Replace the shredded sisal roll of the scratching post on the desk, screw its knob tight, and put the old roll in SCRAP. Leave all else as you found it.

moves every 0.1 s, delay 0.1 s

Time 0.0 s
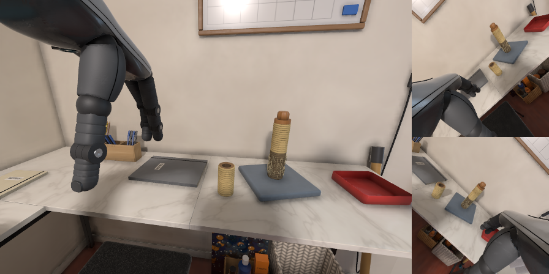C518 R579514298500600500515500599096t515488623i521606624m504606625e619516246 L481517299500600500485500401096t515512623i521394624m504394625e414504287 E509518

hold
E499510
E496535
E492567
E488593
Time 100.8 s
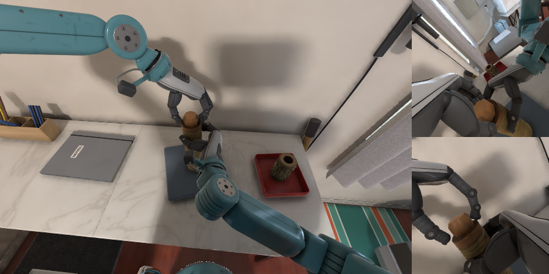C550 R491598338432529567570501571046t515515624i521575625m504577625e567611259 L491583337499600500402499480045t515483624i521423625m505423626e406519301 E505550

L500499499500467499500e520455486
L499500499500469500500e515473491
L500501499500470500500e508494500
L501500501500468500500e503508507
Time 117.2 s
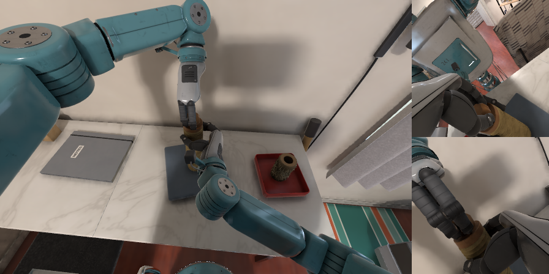C550 R491598338432529568571501571045t516516624i521575625m505577625e567611259 L490583337500600499496501600021t520470623i521437624m504431625e444535314 E505550

Rt500499500i500500501m500499500 Lt501500500i500499500m500499500
Ri500501500m500501500 Lt500501500i500499500
Rt500498500i500501500m500501500 Lt499501500i500498500m500498500
Rt500498500i500501500m500501500 Lt498501500i500499500m500498500
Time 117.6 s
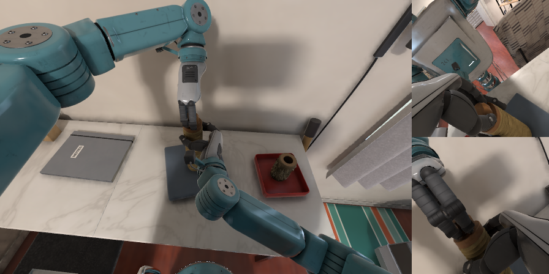C550 R491598338432529567570501571049t516514624i521577626m505579625e567611259 L490583337500600499496501600025t523472623i522435624m504429625e444535314 E505550

Rt500497500i500502500m500502500 Lt497502500i500498500m500496500
Rt500492500i500509500m500509500 Lt494511500i499490500m500491500
Rt500489500i500513500m500515500 Lt491515500i499486500m500491500
Ri500512500m500512500 Lt490515500i498485500m500495500
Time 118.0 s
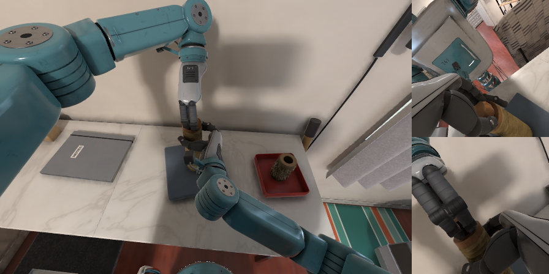C550 R491598338432529567570501571060t516508625i521583626m505584626e567611259 L491583337500600500496500600039t520479624i522428625m504423625e444535314 E505550

Rm500505500 Lt496506500i499494500
Lt500500501i500500501
Rt500499500i500502500m499500500 Li500502501m500499501
R508500493t500493500i500507500m500506500 L500492500500496500500t501504500i500495500m500493500e497491499
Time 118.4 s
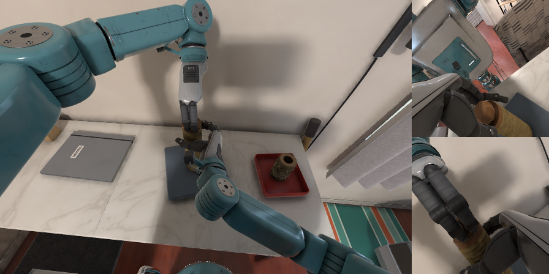C550 R491598338432529567570501571076t516501624i521592626m505593626e567611259 L491583337500600500496500600054t515488624i521419625m504420625e444535314 E505550

R520500481i500507500m500503500 L500478500500491500500t500507500i500495500m500493500
R532501472m500506500 L494465501500487500500t500505500i500495500
R539502468t500493499i500507499m500509500 L485459501500485500500t500508500i500492500m500493500
R535501470t500493499i500507499m500510500 L475460502500485500500t500511500i500488500m500488500
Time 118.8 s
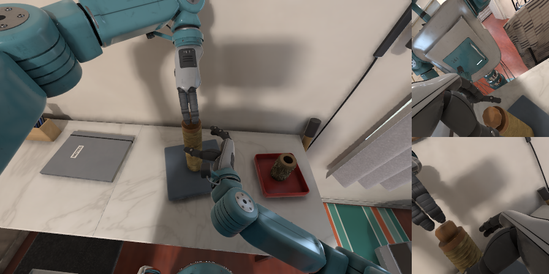C550 R500598329432529567570501571089t516494624i521599626m504598626e575612254 L489572337500600500482500598065t515493625i521414625m504413625e441530313 E505550

R523499473e527497480 L467464503500487500500t500516499i500484499m500484500
R512499482 L467471503499490500500t500514498i500487499m500486500
R504500492 L473478502499492500500i500492499e478488493
L483486502500495500500
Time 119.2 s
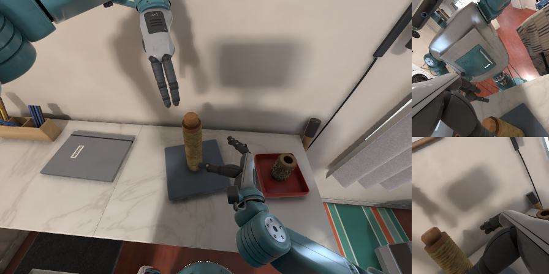C550 R510598319432529567570501571096t516488623i521605625m504606626e587611245 L477558338500600500465500594096t515510623i521395625m504396625e429523311 E505550

L493494501
hold
hold
hold
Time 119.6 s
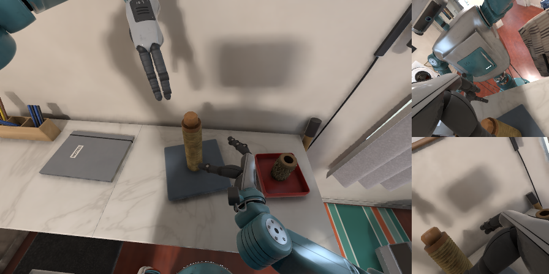C550 R509597319432529567570501571096t516488623i521604625m504606626e587611245 L473555338500600500462500592096t515512623i521394624m504394625e425520309 E505550

hold
hold
L500500500
hold
